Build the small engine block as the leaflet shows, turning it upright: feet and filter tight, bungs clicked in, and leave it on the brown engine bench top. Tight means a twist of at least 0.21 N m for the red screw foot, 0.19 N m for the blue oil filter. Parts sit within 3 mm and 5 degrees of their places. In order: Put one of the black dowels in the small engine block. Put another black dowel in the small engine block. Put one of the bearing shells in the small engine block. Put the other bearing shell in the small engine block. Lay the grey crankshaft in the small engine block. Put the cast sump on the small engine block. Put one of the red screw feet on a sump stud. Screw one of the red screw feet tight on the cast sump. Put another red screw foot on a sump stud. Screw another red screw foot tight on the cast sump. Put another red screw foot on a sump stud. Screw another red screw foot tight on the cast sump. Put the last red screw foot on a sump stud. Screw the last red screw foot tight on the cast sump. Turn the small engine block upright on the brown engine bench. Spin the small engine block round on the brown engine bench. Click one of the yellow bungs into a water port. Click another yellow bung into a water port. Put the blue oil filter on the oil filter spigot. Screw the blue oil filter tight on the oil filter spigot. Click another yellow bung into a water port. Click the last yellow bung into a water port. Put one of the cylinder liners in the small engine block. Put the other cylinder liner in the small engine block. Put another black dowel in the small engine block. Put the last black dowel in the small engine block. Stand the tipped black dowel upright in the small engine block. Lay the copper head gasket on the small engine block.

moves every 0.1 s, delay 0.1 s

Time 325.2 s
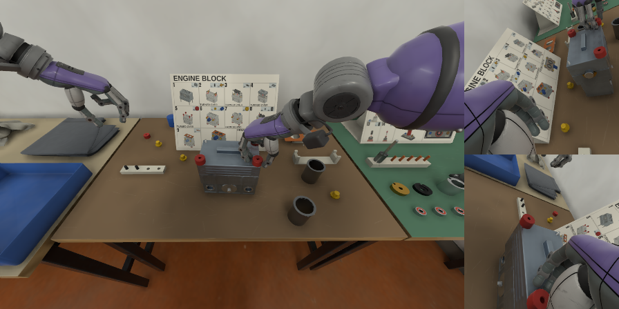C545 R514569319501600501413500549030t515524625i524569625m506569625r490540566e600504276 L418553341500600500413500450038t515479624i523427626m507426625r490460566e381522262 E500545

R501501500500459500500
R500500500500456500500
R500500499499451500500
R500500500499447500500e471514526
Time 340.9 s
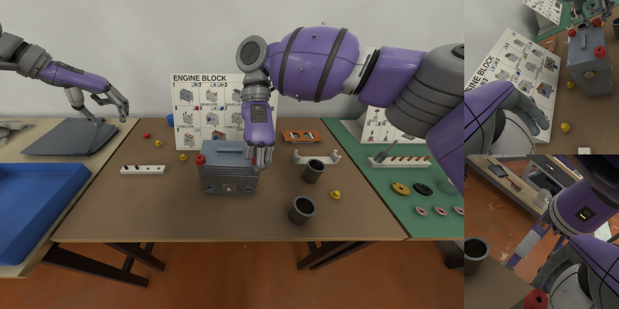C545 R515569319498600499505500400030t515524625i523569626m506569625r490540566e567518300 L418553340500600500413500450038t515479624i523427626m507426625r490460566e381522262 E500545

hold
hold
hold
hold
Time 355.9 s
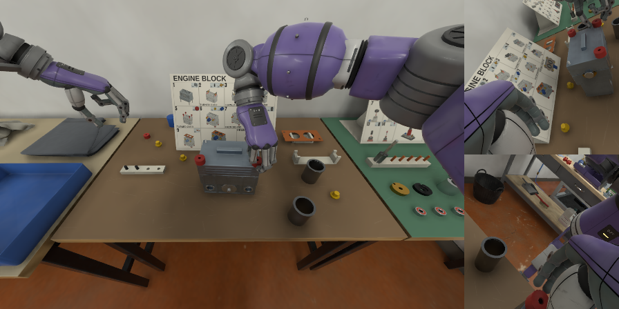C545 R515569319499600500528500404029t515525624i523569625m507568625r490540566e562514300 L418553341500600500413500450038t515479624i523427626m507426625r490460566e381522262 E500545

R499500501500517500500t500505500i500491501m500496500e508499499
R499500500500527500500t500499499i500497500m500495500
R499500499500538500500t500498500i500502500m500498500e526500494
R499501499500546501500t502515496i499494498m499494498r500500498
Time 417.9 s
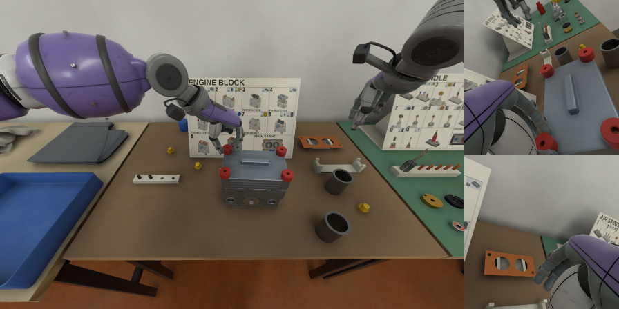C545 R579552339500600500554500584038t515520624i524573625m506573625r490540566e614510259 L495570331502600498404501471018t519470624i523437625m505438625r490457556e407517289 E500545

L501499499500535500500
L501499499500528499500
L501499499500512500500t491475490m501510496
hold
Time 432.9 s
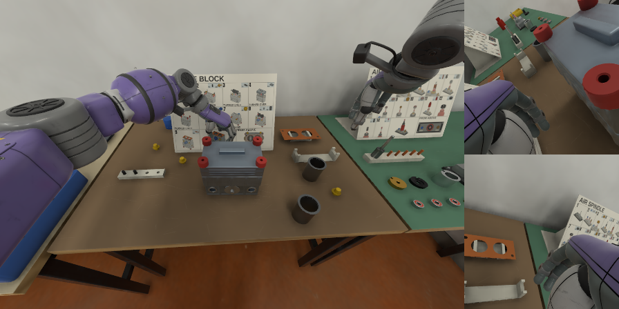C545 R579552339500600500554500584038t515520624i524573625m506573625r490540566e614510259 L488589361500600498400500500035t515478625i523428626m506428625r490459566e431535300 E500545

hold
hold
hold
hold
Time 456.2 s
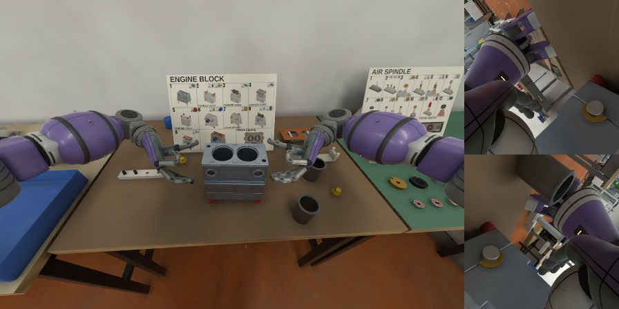C545 R527576326400506503499526404096t515487623i522592627m506607625r490540566e597543282 L470577326600507502500474596096t515512623i524394624m506394625r490460566e400543283 E500545

R502502499507499499500i501512497 L499500500507501500500
R501501499516499499500e509492494 L501500500516501500500
R500501499527498499500i501504499 L500500500527502501500
R500500499539497499500 L499499500539503501500
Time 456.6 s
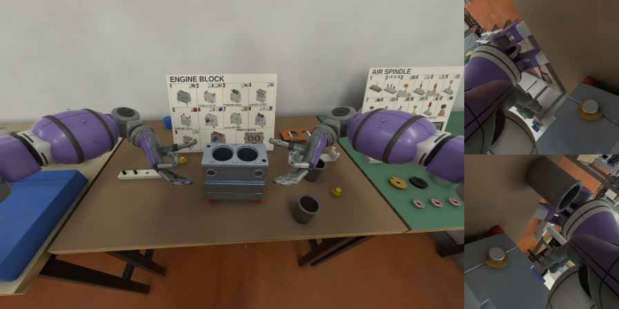C545 R528577326400507502501548412096t515487623i523605624m506607625r490540566e600541279 L469577326600507501502452588096t515512623i524394624m506394625r490460566e396541280 E500545

R500500500548497499500 L500499500548503501500
R501500500551497499500e526490470 L500499500552503501500e473489471
R501500499551496499500 L499500500552504501500
R501500500552496498500 L499500500551504501500
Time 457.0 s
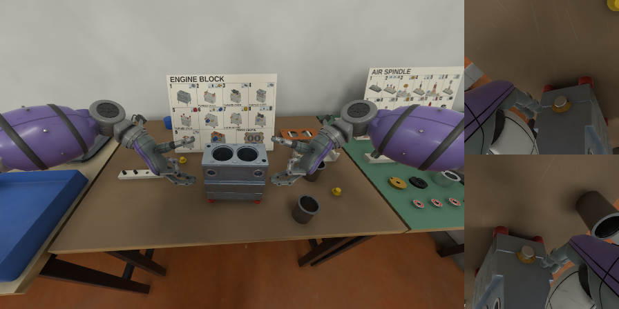C545 R528577326400507502506594467096t515487623i524606624m506607625r490540566e611538268 L469577326600507501506406532096t515512623i524394624m506394625r490460566e386537269 E500545

R500500500553497498500 L500500500552504501500
R500500500553497499500 L500499499553503501500
R500500499551497500500e514501469 L500500499552503501500e486501469
R500500499548497500500 L500500500548503500500
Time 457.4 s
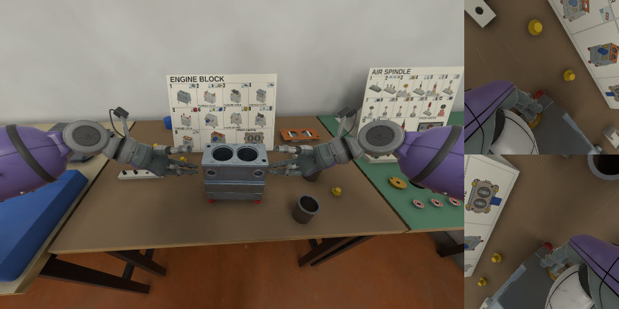C545 R528577326400507502508594534096t515487623i524606624m506607625r490540566e617538257 L469577326600508501508406466096t515512623i524394624m506394625r490460566e379538258 E500545

R500500500546497499500 L499501500546503500500
R501501500539498499500 L499501500539502500500
R501502500528499500500 L500501500528501500500
R500502500522499500500 L500502500522501500500
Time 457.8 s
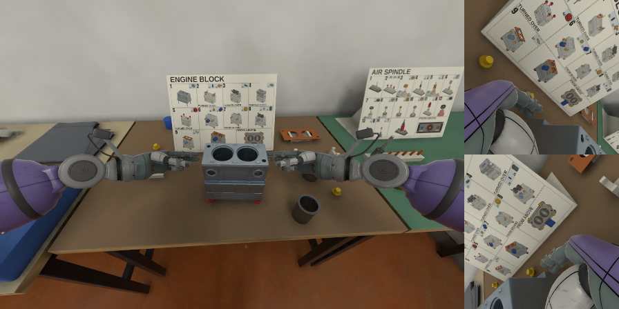C545 R528576326400508502506556583096t515487623i524606624m506607625r490540566e620541248 L469576326600507501505445417096t515512623i524394624m506394625r490460566e376541249 E500545

R500501501521498500500 L500502500521502500500
R500501500521498500500 L500501500521502500500
R500501500515499500500 L500500500516502501500
R501500500507500499500 L499499501509503502500
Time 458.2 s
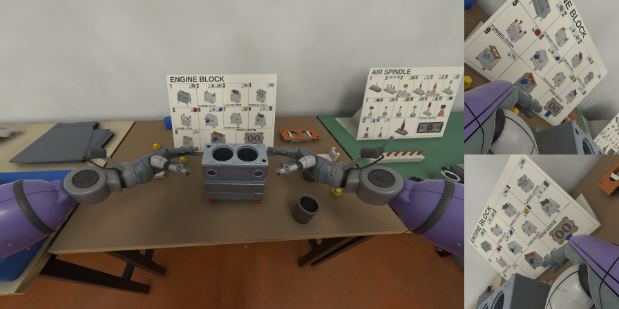C545 R528577325400507502504529596096t515487623i524606624m506607625r490540566e618552243 L469577326600508501503472404096t515512623i524394624m506394625r490460566e378552244 E500545

R500498500503500498500 L499497501507506503500e503506502
R500498500501500497500 L499496502509510505500
R500496500501499495500 L499494502511512507500
R500495500502499493500 L499493502512513507500
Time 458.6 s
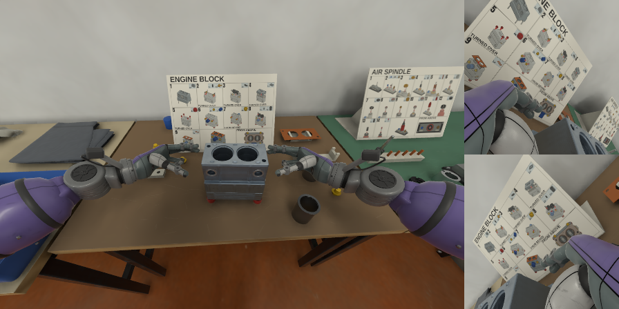C545 R528576326401512502505524597096t515487623i524606624m506607625r490540566e618551242 L469575326598516489492486401096t515512623i524394624m506394625r490460566e380557244 E500545

R501495500502499491500 L498493502512513507500
R501495499502499491500e505472508 L498494502512513508500
R501494499502498491500 L499493502512513508500
R501493500502498491500 L499494501512513508500
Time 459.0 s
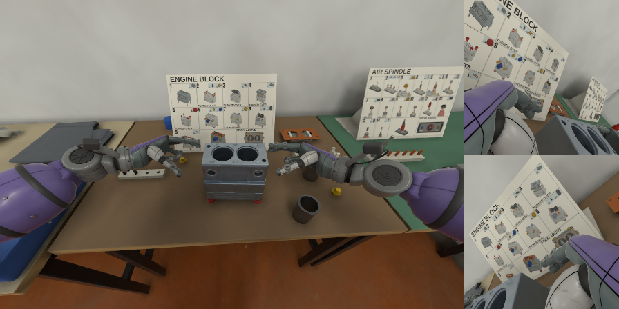C545 R528574325403525501506520598096t515487623i524606624m506607625r490540566e620540246 L468573326592530475473502404096t515512623i524394624m506394625r490460566e382559249 E500545

R502496500502499493500 L499496501508509505500
R501498500 L500498501504504502500
R500500500500500499500
hold
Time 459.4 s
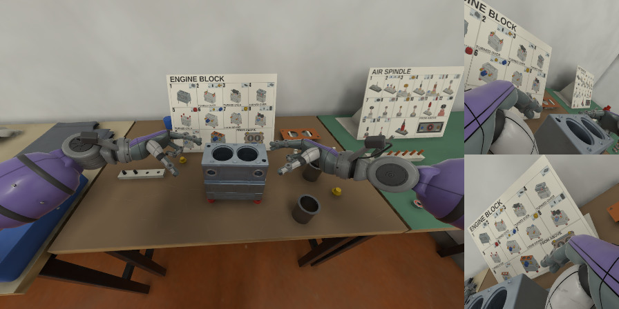C545 R529573325405531500506518598096t515487623i524606624m506607625r490540566e621537246 L467572326588536470465508407096t515512623i524394624m506394625r490460566e383560251 E500545

hold
R499497499501499496500e500493502 L499497500504506503500
R499495499502499492500 L499494501509511507500
R500494500502499491500 L499493502512513508500
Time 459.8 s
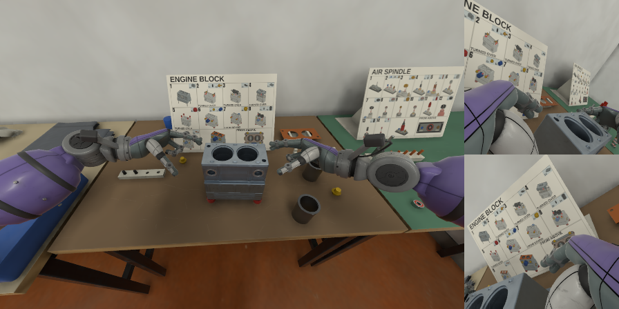C545 R529572325407536500506516599096t515487623i524606624m506607625r490540566e621534247 L467571326584542466457512410096t515512623i524394624m506394625r490460566e385560254 E500545

R501495500502499491500 L500493501513513508500
R500494500502499490500 L500493501512513507500
R500494500502499490500 L500493501512514508500
R499494500502499490500 L499493501512514508500e506492517
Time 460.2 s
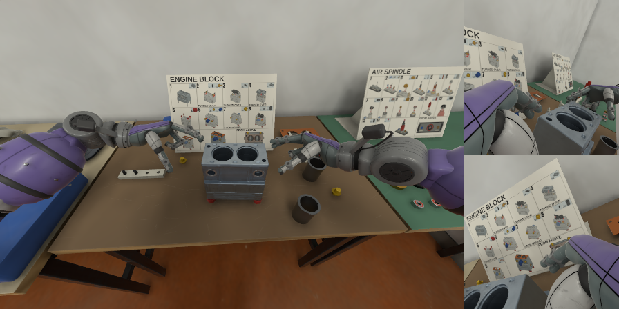C545 R529570325412548500507513599096t515487623i524606624m506607625r490540566e621533247 L466569326573556460441521422096t515512623i524394624m506394625r490460566e387560259 E500545

R499494500502498491500 L499493500512513508500
R498494499502498490500e499493505 L500493500512513508500
R498495499502499490500 L500494500512513507500
R498495500502499491500 L500494500512513507500
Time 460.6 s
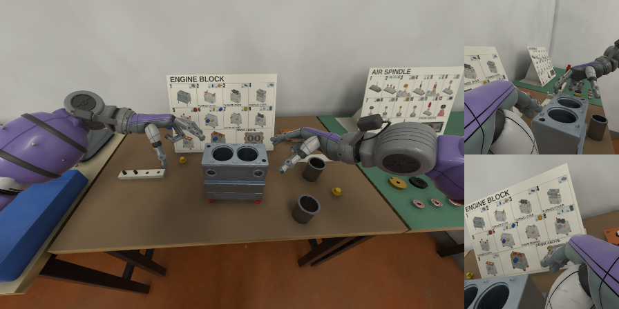C545 R529569325420560500506509599096t515487623i524606624m506607625r490540566e620532249 L466567326557571459425526440096t515512623i524394624m506394625r490460566e390557267 E500545

R498496500502499491500 L500493500512513508500
R498495500502498490500 L500493500512513508500
R497495499502498490500 L500493500512513508500
R497495499501499490500 L500494499512514508500
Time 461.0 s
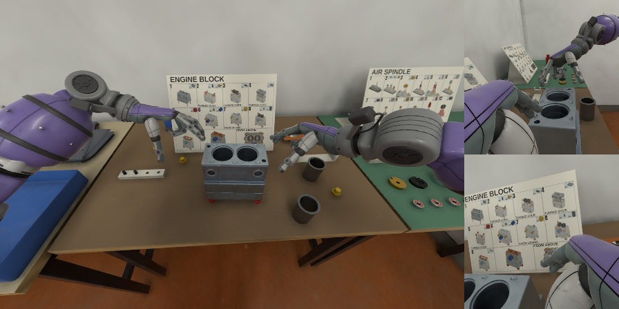C545 R528567325430571500505505600096t515487623i524606624m506607625r490540566e619530252 L465564327539585464411525463096t515512623i524394624m506394625r490460566e394553274 E500545

R497495500501499490500 L500494499512514507500
R496496500501499491500 L501494499511513507500
R496496500501499491500 L501494499511514507500
R496496500501499490500 L502495499511515506500
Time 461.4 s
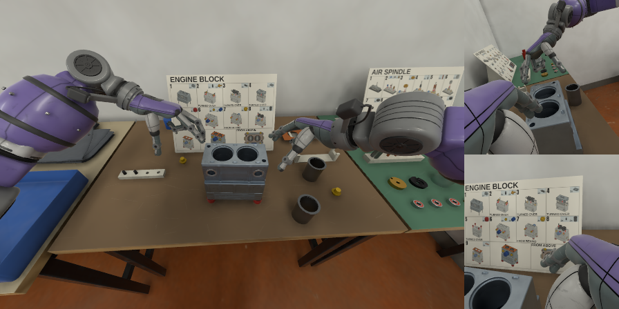C545 R528566325439579500505503600096t515487623i524606624m506607625r490540566e618528255 L465562326525593472404521483096t515512623i524394624m506394625r490460566e397550278 E500545

R495496500501499490500 L502496499511515505500
R494497500501499490500 L503496499510516505500
R495497500501499490500 L504496499509516505500
R494497500501500490500e491489516 L505497500509517504500
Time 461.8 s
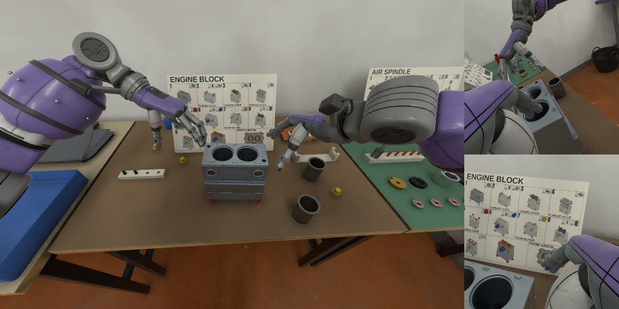C545 R526564325451587501504501600096t515487623i524606624m506607625r490540566e615526261 L465561326512598483401514508096t515512623i524394624m506394625r490460566e401548282 E500545

R493497500500500490500e489490518 L505497499509517504500
R492498500500500490500e488492518 L505498499507517503500e510492510
R492498500500499490500 L506498499506518503500
R492499500500500490500 L507499499505519502500
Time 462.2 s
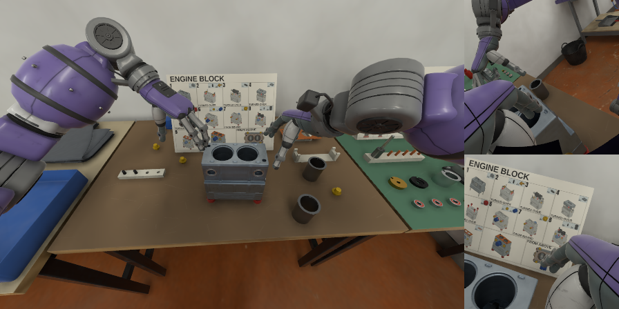C545 R523563325465594501504500600096t515487623i524606624m506607625r490540566e611523269 L467560326504600492406506535096t515512623i524394624m506394625r490460566e405545287 E500545

R492499500500500490500 L508500499505519501500e510488509
R491498500500500490500 L508500499504519501500e507480508
R491498500499500490500 L508500499503519501500e508480508
R491499500499500490500 L510502500502519501500e511481509
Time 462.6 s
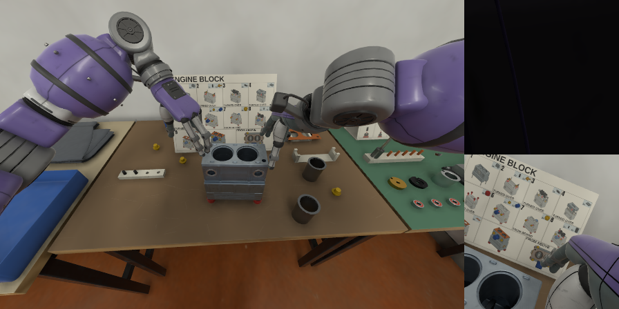C545 R521563325479598501503500600096t515487623i524606624m506607625r490540566e604519277 L470560326501600498420501560096t515512623i524394624m506394625r490460566e410539291 E500545

R491499501500500490500 L511502500501519500500e513481509
R492499501500500491500 L510501500500519500500e515481509
R492499500500500492500 L510501499500519500500e517482509
R494499500500500493500 L511502499500519500500e517481508
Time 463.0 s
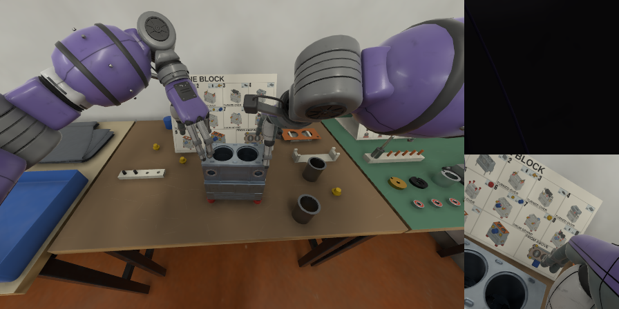C545 R518563325493600500504500600096t515487623i524606624m506607625r490540566e596515284 L474560326500600500440500580096t515512623i524394624m506394625r490460566e416531295 E500545

R496499500500500495500 L511502500500519500500e519481508
R497500500500500496500 L511503500500520500500e519483506
R498500500 L511502500501520500500e522486507
L510502500501519500500e520487505
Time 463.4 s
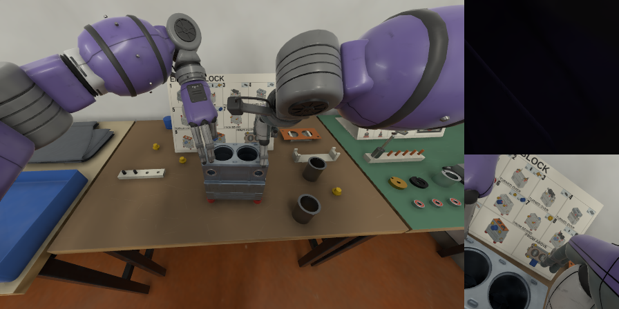C545 R516562325500600500504500600096t515487623i524606624m506607625r490540566e591512287 L479561326500600500466500594096t515512623i524394624m506394625r490460566e424523299 E500545

L511502500500519500500e523484505
L511503499500518500500e521487504
L510500500500517500500e521487503
L507502500500513500500e516491502
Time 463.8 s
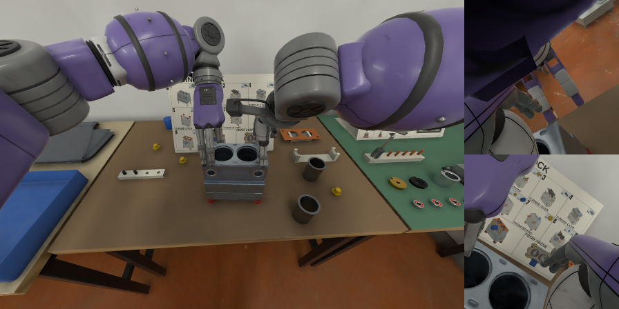C545 R516563325500600500504500600096t515487623i524606624m506607625r490540566e590512287 L483562326500600500492500600096t515512623i524394624m506394625r490460566e433517301 E500545

L504500500501508500500e509493501
L501501500500504500500e505497501
Le502499500
hold
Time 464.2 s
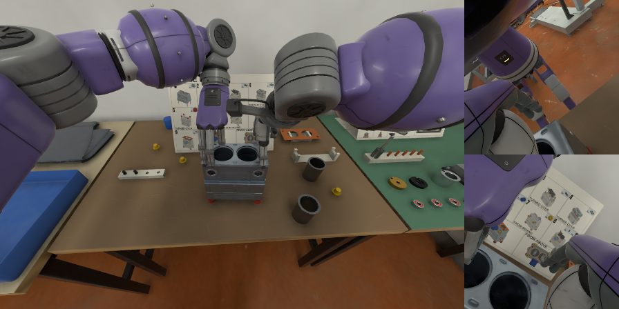C545 R516563325500600500504500600096t515487623i524606624m506607625r490540566e590513287 L485563326500600500504500600096t515512623i524394624m506394625r490460566e438515301 E500545

hold
R500503500 L500503500
R500508500 L500508500
R500515501499499500500 L500515500501499501500
R500520501 L500521500
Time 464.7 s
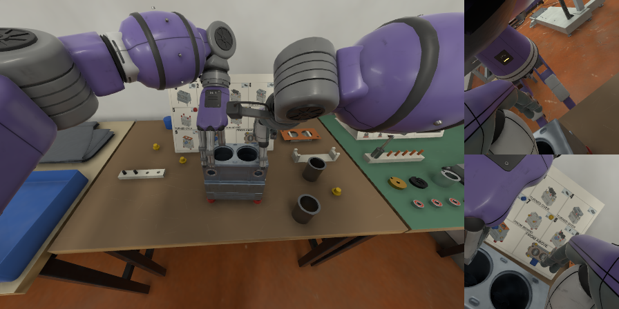C545 R516564325500600501504500600096t515487623i524606624m506607625r490540566e590513288 L485564326500600500503500600096t515512623i524394624m506394625r490460566e438516301 E500545

R500522501 L501524500
R500522500 L501522500
R500517500e497507502 L501517500
R500511500500499499500e499501501 L500511500
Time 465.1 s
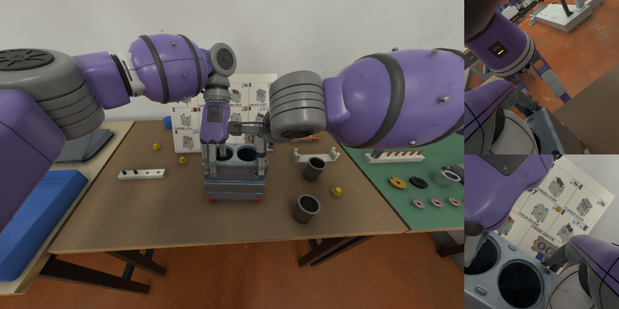C545 R516574325500600499503501600096t515487623i524606624m506607625r490540566e590519289 L485574326499600500502500600096t515512623i524394624m506394625r490460566e437522302 E500545

R500505500
R500502500500500500500 L500502499
hold
Ri499500500
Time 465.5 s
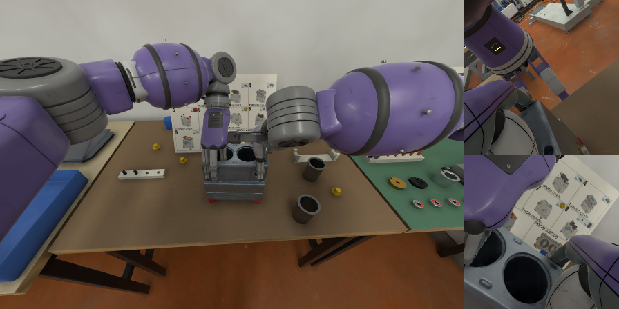C545 R516576325500600500502500600096t515487623i524606624m506607625r490540566e590519289 L485576326500600501503499600096t515514623i524394624m506394625r490460566e437522302 E500545

Rm500496500 Lt500497501i500507501m500503500
Rm500494500 Li500509501m500505500
Ri500499500 Li500508501m500505500
Rm500494500 Li500506500m500505500
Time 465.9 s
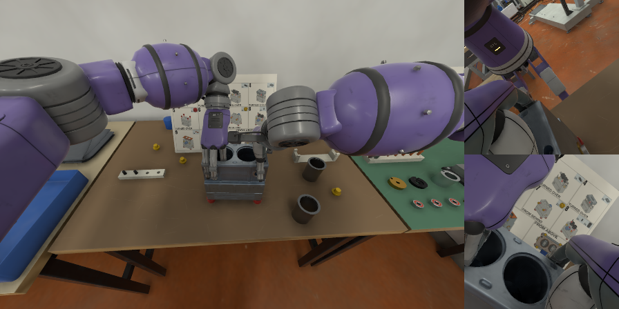C545 R516576325500600500502500600096t515487623i523606624m506601625r490540566e590519289 L485576326500600501503499600096t515513623i523402625m506398625r490460566e437522302 E500545

Rm500494500 Li500506500m500505500
Rm500494500 Lt500499500i500501500m500505500
Rm500494500 Lm500505500
Rm500499500 Lm500505500
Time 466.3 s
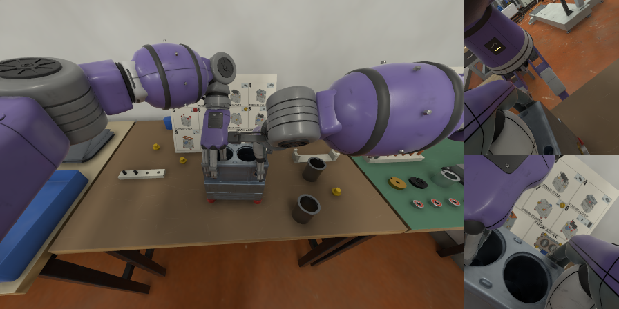C545 R516576325500600499502500600096t515487623i523605624m506596625r490540566e590519289 L485576326500600500502500600093t515512623i523405625m506403625r490460565e437522302 E500545

Rt500515504i500489503m500493500r500500499 Lm500505500
Rt500531505i499481504m500486500r500500497 Lt500488503i500504501m500503500
Rt501543503i499476503m500479498 Lt500472504i500512501m500510500r500499498
Ri499481502m500478497r500500497 Lt501458502i499519501m500518499r500500497
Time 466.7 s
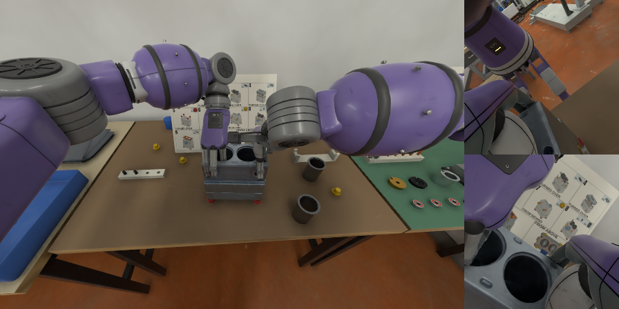C545 R516576325500600500502500600089t515493625i523598626m506595625r490540564e590519289 L485576326500600500502500600087t515508624i523406626m506405625r490460565e437523302 E500545

Rt501536501m500477497r500500497 Lt501458500i499521500m500521498r500500497
R500500502500498500500t500533501m500476497 L500500499500498500500i499521500m499522497r500500497
R500499503500495500500r500500497 L500499497501495500500t501464499i499522500m499523497r500500497
R499498506500491500500 L501498494501490500500
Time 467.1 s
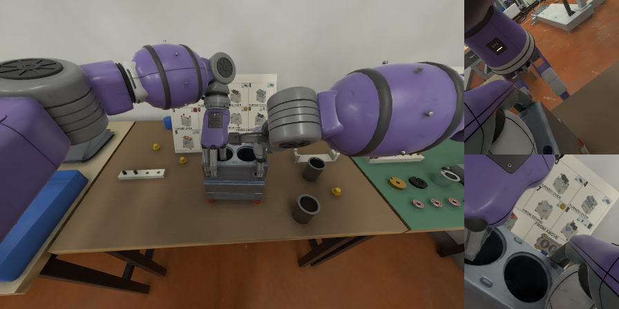C545 R516576325501600500500500600082t517498625i523595626m506594625r490540561e590519289 L485576326500600500500500600078t514500625i524408626m507406625r490460561e437523302 E500545

R499497509500487500500t497532501r500501497 L501497491501487500500r500500497e483495496
R499497511499484501500 L502497490501484500500e482494496
R498497511499482501500 L503497490501483500500
R497497511500482500500i501485502r500501498 L503497490501482500500t503465500r500499498
